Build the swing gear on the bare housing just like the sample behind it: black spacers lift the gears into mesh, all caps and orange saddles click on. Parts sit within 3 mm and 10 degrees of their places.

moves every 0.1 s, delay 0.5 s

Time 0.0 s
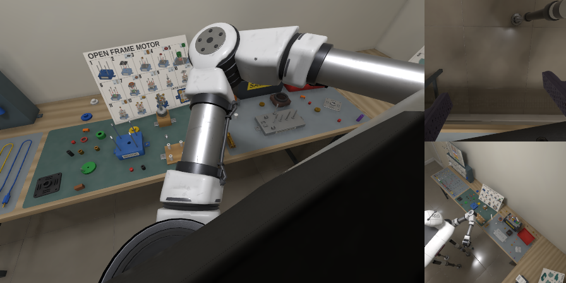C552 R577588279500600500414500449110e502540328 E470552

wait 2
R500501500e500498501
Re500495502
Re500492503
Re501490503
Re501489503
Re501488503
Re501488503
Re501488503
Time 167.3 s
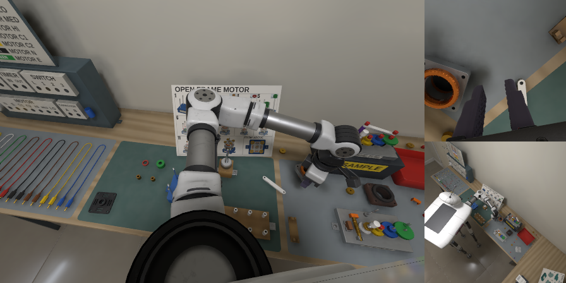C552 R581646318500600500436500423025e492579338 E491552

B497461487
B496459486
B496457485
B495455484
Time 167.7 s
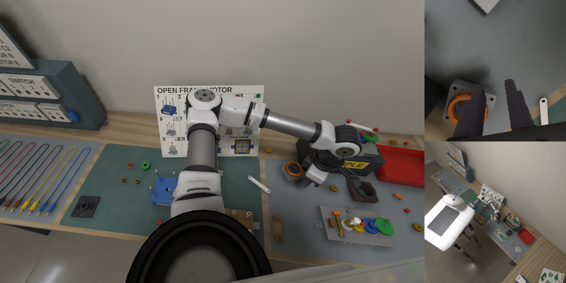C552 R581646318500600500436500423025e491579338 E491552

B496454484
B495453484
B496452484
B495452484
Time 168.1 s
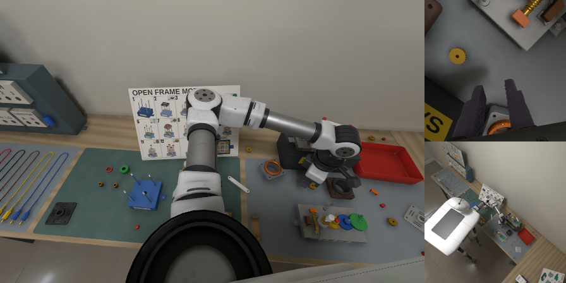C552 R581646318500600500436500423025e493579338 E491552

B495452483
B495452483
B496452483
B496452484
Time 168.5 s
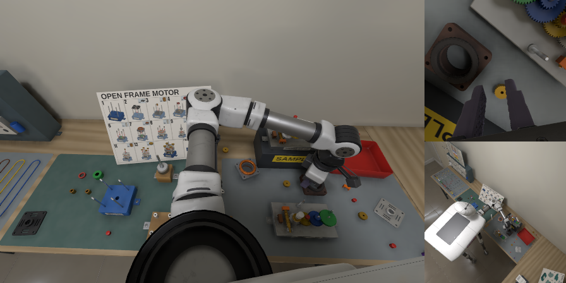C552 R581646318500600500436500423025e490579338 E491552

B496453485
B495455485
B496457485
B496459486
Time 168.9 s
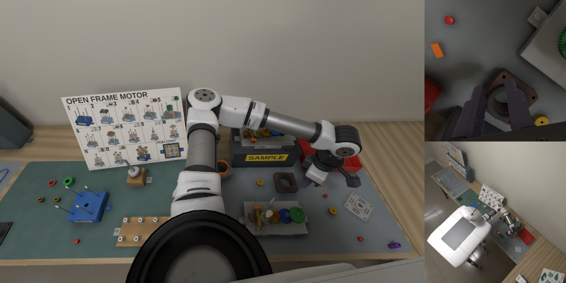C552 R581646318500600500436500423025e490579338 E491552

B496461487
B496463487
B497466488
B498469489
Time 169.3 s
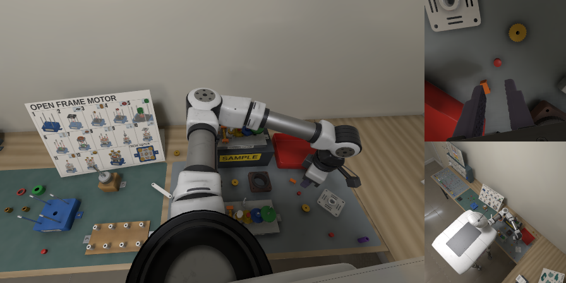C552 R581646318500600500436500423025e490579338 E491552

B498472491
B498474491
B498478493
B498481494
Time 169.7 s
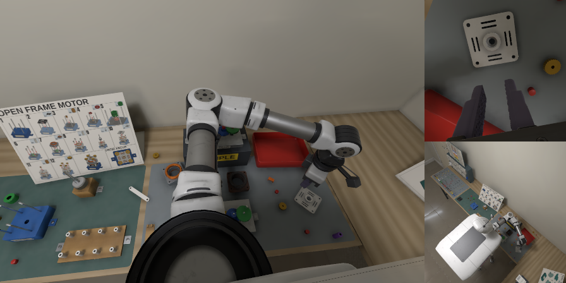C552 R581646318500600500436500423025e491579338 E491552

B498485495
B499489496
B499493497
hold
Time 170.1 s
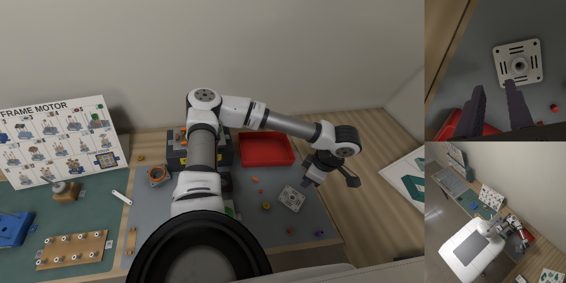C552 R581646318500600500436500423025e493579338 E491552

hold
hold
R498499512500502500500
R496498527500504500500
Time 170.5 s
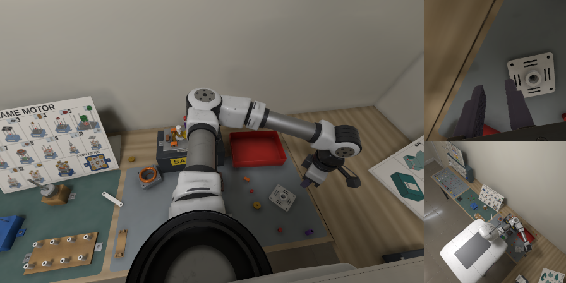C552 R581646318500600500436500423025e492579338 E491552

R493496543500507500500
R491496552500510500500
R490498560500514500500
R490500564500516500500
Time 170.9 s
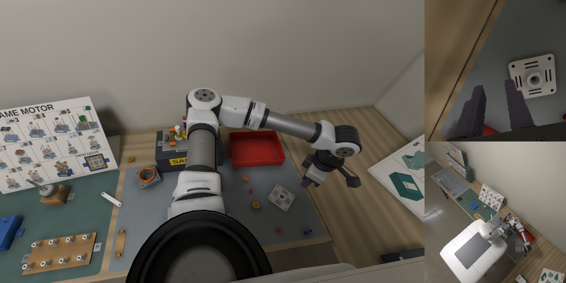C552 R581646318500600500436500423025e493579338 E491552

R489503566501518500500
R489505566501519499500
R489506565500520499500
R490507565500519500500
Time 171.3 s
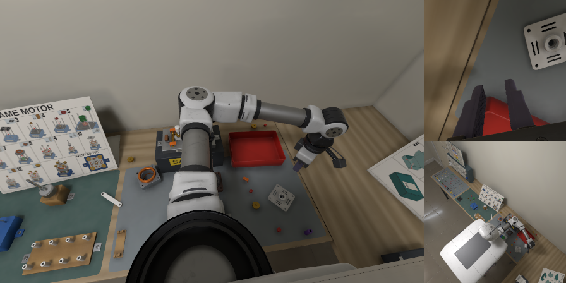C552 R578645336500600500428500431025e489577338 E491552

R490508565501518500500
R490509565501517500500
R490511562501515500500
R492514557501513500500
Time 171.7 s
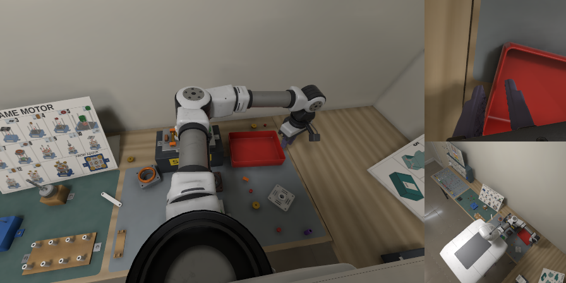C552 R573646362500600500413500451025e486577337 E491552

R494516543501509500500
R497517529501505500500
R499513515
R500508508501501500500
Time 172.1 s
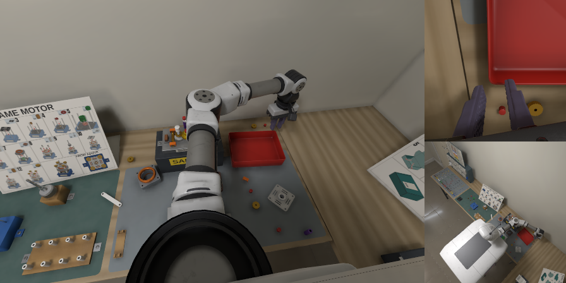C552 R568649388500600499403500474025e493580338 E491552

hold
R500502501
hold
hold
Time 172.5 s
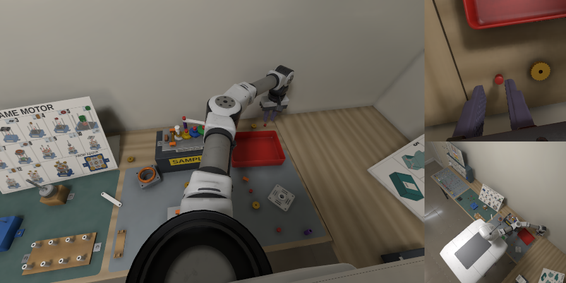C552 R566655404500600499401500485025e506584337 E491552

hold
hold
hold
R501500500
hold
